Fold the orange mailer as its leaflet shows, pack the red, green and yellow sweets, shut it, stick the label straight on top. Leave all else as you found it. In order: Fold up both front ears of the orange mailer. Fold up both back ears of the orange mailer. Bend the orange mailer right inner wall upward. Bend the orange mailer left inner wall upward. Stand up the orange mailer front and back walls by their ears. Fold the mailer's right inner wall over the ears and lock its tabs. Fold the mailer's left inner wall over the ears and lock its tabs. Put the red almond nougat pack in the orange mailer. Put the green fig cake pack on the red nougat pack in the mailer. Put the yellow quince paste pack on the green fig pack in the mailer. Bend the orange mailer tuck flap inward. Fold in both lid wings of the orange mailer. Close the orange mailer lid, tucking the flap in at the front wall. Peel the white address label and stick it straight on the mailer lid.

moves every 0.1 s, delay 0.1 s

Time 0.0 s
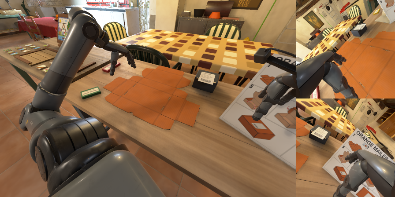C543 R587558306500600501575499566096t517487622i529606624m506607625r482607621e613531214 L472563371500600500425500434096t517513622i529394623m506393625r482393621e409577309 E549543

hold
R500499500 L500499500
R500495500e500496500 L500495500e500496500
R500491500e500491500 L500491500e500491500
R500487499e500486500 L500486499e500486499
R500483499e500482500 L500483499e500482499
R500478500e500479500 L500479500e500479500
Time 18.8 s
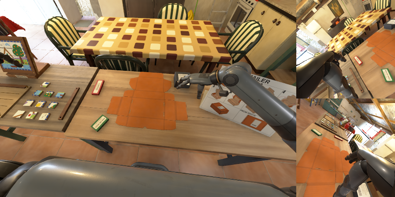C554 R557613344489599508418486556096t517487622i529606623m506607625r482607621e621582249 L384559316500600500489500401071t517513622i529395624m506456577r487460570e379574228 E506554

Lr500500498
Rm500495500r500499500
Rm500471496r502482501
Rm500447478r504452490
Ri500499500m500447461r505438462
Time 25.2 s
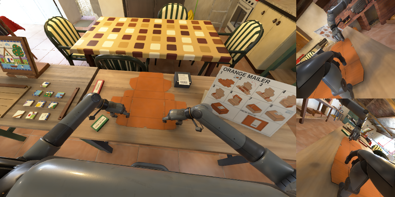C554 R538662322485599504405484526040t516506614i527581613m506544575r487540566e611600240 L459662332516599501402516495040t516494614i527419613m506456575r487460566e399606250 E506554

R479477503500509503500t502512496 L522479499499490497500
R476481504498513504500t503514495 L525483499498486496500t504487495
R474487505498517506500t504515494 L526489500497483494500t505486494
R474494506498519507500t505516494 L526496501496482493500t506486495
R475502506497519507500 L523504502495481493500
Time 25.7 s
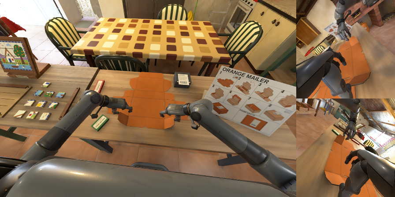C554 R531649326484599507413483546033t515513609i527581613m506544575r487540566e608603239 L466650334517598504406518472030t516484607i527419613m506456575r487460566e400607248 E506554

R481506507497519506500t504504499 L517505503496481494500t504499502
R485505506498520505500t501500502 L514505503497481495500
R487504505499520505500t499496503 L514504503497480496500t499507504
R487502505499519505500t498495503 L514502502498480496500t498508504
R488503503499519504500t498494503 L513502501498481496500t498507503
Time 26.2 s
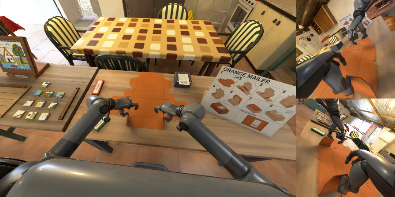C554 R522649327478597509437479574026t520520608i527581613m506544575r487540566e594614228 L476650334523597504423521440028t520482609i527419613m506456575r487460566e410613236 E506554

R489504503500519504500t498494503 L512504500499481496500t498507502
R489507503500519503500t498494503 L510506501499481496500e536512476
R490509502500519503500t499495503 L509509501500481497500t499504501
R491512502501519502500t499496502 L509512501500482498500t499502501
R492515502502518501500t500497501e460504480 L509515499501483498500
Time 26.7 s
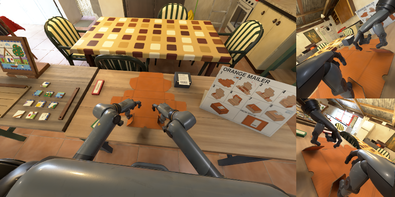C554 R517653329475596516468476592035t517511612i527581613m506544575r487540566e571621217 L482654335527596511450524417036t518490612i527419613m506456575r487460566e429619225 E506554

R491517501501515501500e471502487 L508517499501485499500e530501482
R491517500501511500500t500499500e478501492 L508517499501489500500e515500490
R494514501501507500500e483500494 L507513500501494500500t500499500e505500496
R496508501e490500498 L504507500e498500501
R500498503500499499500t500501500e503501504 L500497503500502501500e487500508
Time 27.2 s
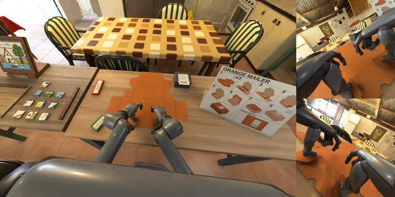C554 R513661330478595522488475596037t517509613i527581613m506544575r487540566e560622213 L486661334526595518468526409036t517490612i527419613m506456575r487460566e436620220 E506554

R506486506500494498500 L496485507500507502500t500499500
R511477511500489497500t500501499 L491477513500511503500
R516473517499485496500 L487473520500515504500
R521474521499482496500t500501499 L484474524500518504500
R525478524499481496500 L481479528500519504500
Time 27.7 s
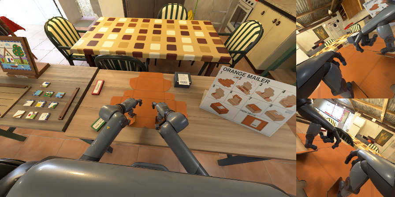C554 R518651335480596518470476592035t517511612i527581613m506544575r487540566e579621228 L481651341524596513451524416035t517489612i527419613m506456575r487460566e417617238 E506554

R525485525499481496500 L481487529500519504500e465481548
R523492525500481497500 L482494529501519503500e480484543
R521500525500481498500 L485501528501519502500e488486539
R519505526501481498500 L487506527502518502500e492486539
R518508526501482499500 L488509527502518502500e497486538
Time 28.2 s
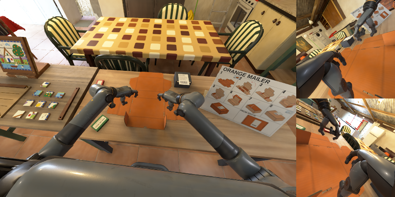C554 R531646349481598511437479575035t517511612i527581613m506544575r487540566e599608250 L472647357521598507423521440035t517489612i527419613m506456575r487460566e406608261 E506554

R517510526501482499500 L488510527502519502500e503487539
R517510526501481498500 L489510527502519502500
R516509526501481498500 L489510527502519502500
R516509526501481499500 L489510527502518502500
R516510525501481499500 L489510527502518502500
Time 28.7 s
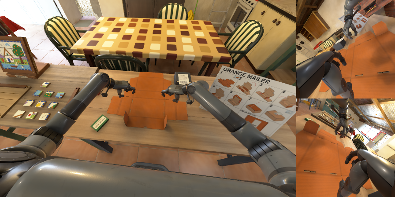C554 R540651363482598507415481549035t517511612i527581613m506544575r487540566e600598269 L465652371520598503406520471035t517489612i527419613m506456575r487460566e411601283 E506554

R514511523502483499500 L490511525501517502500
R512514520502486499500 L491515520501514502500
R509517513501490499500 L493518513501509501500
R505519506500495499500 L496520506501504501500
R502517501500498499500 L498517501501502501500
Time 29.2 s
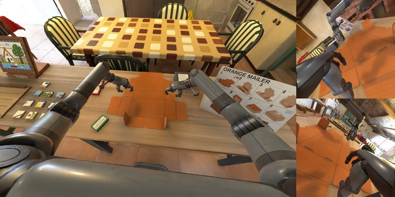C554 R546658373482598504405481525035t517511612i527581613m506544575r487540566e588593284 L461659381519598500402519496035t517489612i527419613m506456575r487460566e424593300 E506554

R501511500 L499511500
R500505500 L500505500
R500502500
hold
L499500500
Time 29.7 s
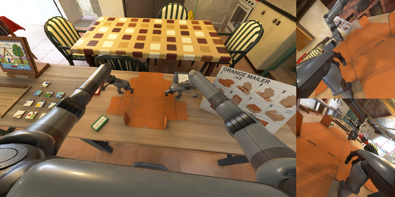C554 R546663373482598504405482524035t517511612i527581613m506544575r487540566e586593285 L461664382518598500402518497035t517489612i527419613m506456575r487460566e426593301 E506554

hold
R501500500
R501501500 L500501500
R501502501 L499502500500499500500
R501504501501500499500 L498503501
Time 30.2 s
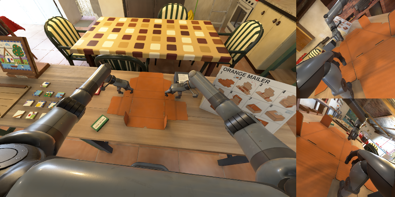C554 R547663373482598504405482524035t517511612i527581613m506544575r487540566e586593286 L461664382518598500402518497035t517489612i527419613m506456575r487460566e427593301 E506554

R502504501 L498504501500499501500
R501504501 L499503500
hold
R498502501 L501502499
R495502501t500499501 L504502499
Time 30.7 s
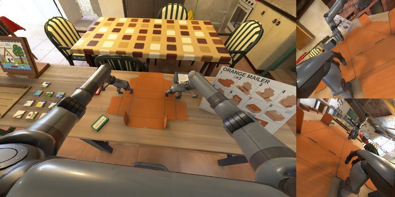C554 R547665374483598505404483524034t517512611i527581613m506544575r487540566e585593287 L460665383517599501402517496034t517488612i527419613m506456575r487460566e427593302 E506554

R493501501 L507502499
R491501501 L509502499
R492501501 L509501499t501501500
R493501500t500500501 L507501499
R494501500
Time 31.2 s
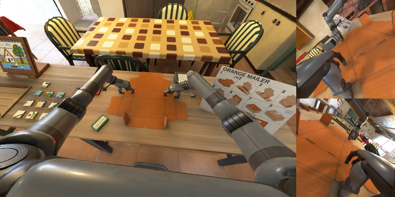C554 R545664375484599505404483524036t517510612i527581613m506544575r487540566e584593287 L463665382516599501401516496037t516491612i527419613m506456575r487460566e427594301 E506554

Rt500502500 L505502500t501498499
Rt501503500 Lt502497499
Rt501504499 Lt502496499
hold
R495501500t501505499 L505500499t501495499
R493497500t501505499 L507496498
R490491501499501501500 L510491499500499498500t501495499
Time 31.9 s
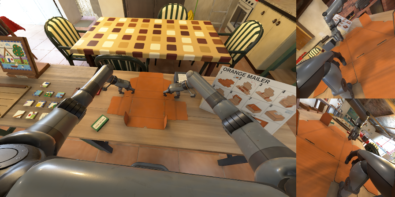C554 R544664375484599505404484524037t517509613i527581613m506544575r487540566e584593286 L463664382516599501401516496037t517491612i527419613m506456575r487460566e427594301 E506554

R485483502499502502500t501506498 L514483499500497498500t501494498
R481478503500505502500t501508497 L519479499499494498500t502493498
R478478503500510503500 L523479499499490497500t502491497
R475482504499514504500t502512496 L525482500498486496500t503489496
R473488506498516505500t503513495 L527489501497484494500t504488496
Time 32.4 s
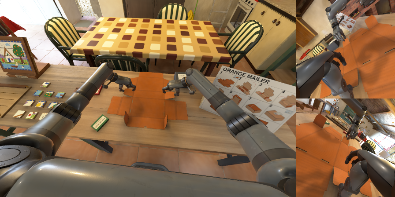C554 R541654377485599505408484535040t514506614i527581613m506544575r487540566e590594284 L467654383515599503403516484040t515494613i527419613m506456575r487460566e420597296 E506554

R473495506497518506500t505513495 L527496502496482494500t505488496
R475504507497519506500t505510497 L524505502495481494500t505492498
R481508507497519505500 L518508503496481494500t504497500
R485507505498519505500t501498503 L516507502497481495500t502502503
R485501506499519505500t500497503 L515507502497481495500t499505503
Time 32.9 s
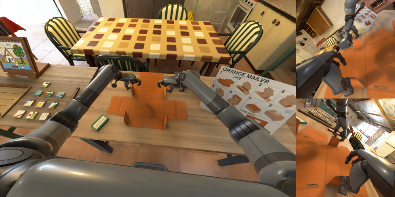C554 R531649379481598506425481564027t519519608i527581613m506544575r487540566e589598279 L478648384521598503415520452024t522478606i527419613m506456575r487460566e419603288 E506554

R487500505499519505500t500496503 L515503501498481495500t498507503
R488502503500519504500t499496502 L513501500499481496500t498506502
R489504502500519504500t499496502 L512504500499481496500t498505503
R489507502500519503500t499497501 L511507500499481496500t498504503
R490510503500519503500t499497501 L510509500500481496500t498503502
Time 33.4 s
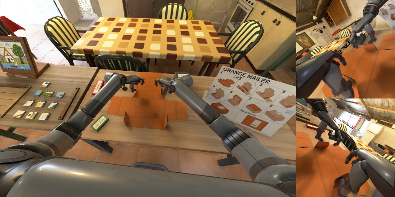C554 R524651381476596512454478586033t518513612i527581613m506544575r487540566e582607272 L484651385526596508439523424034t518488611i527419613m506456575r487460566e424611280 E506554

R491513502501519502500 L510512500500482497500t499502501
R492515501501518501500 L509515500501483498500
R491517500501515500500e474512489 L509517499501485499500
R492517500502511500500t500499500e479508493 L509516499501489500500
R494514501501507500500 L507513499501493500500t500500499
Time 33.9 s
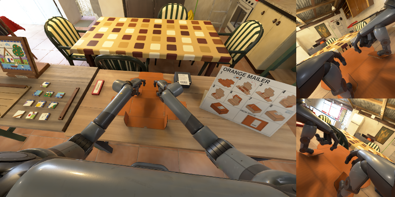C554 R519658382478595520483476596035t517511612i527581613m506544575r487540566e568615266 L490659385527595516465525410036t517490613i527419613m506456575r487460566e437618271 E506554

R497508500 Lt500499499
R500498497500499499500 L498497496500502501500
R504486492500494498500 L494485492500507503500
R508476485500489497500 L489477487500512504500t501499500
R513471478499485496500 L483472481500515504500
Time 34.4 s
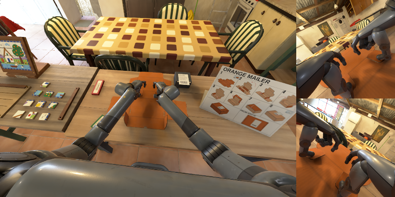C554 R519657380479596521481475595035t517511612i527581613m506544575r487540566e573615264 L489657382525596516462525411035t517489612i527419613m506456575r487460566e432617270 E506554

R517473473499482496500t500501500 L478473476500518504500
R520477469499480496500 L474478473500519504500
R523485469499480496500 L471486474500519504500
R525492473499481497500 L470494479500519503500
R528500478500481498500 L468501484501519502500
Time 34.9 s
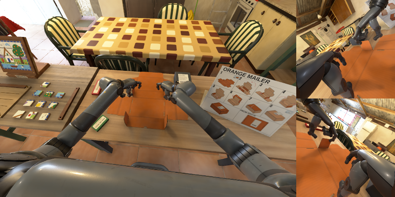C554 R529645365481597514449479583035t517511612i527581613m506544575r487540566e597606260 L476646369521597510434521428035t518488612i527419613m506456575r487460566e409609268 E506554

R530506483500480498500 L468506489501519502500
R531509485500480498500 L467509492501519502500
R531508486501481498500 L467509493501520502500
R531508486501481499500 L467509492501519502500
R531509487501481499500 L467509492501519501500
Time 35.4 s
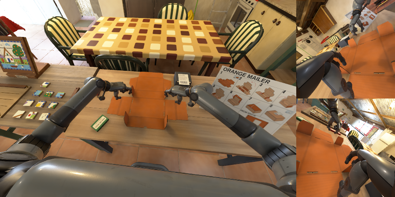C554 R545648355482598509422481560035t517511612i527581613m506544575r487540566e611593258 L458649363520598505412520457035t518488612i527419613m506456575r487460566e399600269 E506554

R531509487501481499500 L467509492502519501500
R531509486501481498500 L469510492502519502500
R528510487501482498500 L471511493501517502500
R523513489500486499500 L476515494501514502500
R516517493500490499500 L484518496501510501500
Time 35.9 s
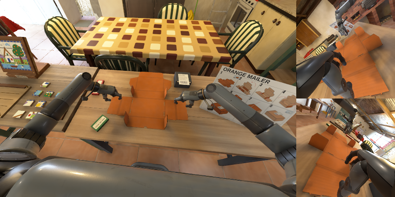C554 R561654348483598505406482530035t517511612i527581613m506544575r487540566e613590258 L441655359519598501402519490035t518488612i527419613m506456575r487460566e398597274 E506554

R508520496500494499500 L492520498
R503518499 L497517500500501501500
R501511500 L499511500
R500505500 L500505499
hold
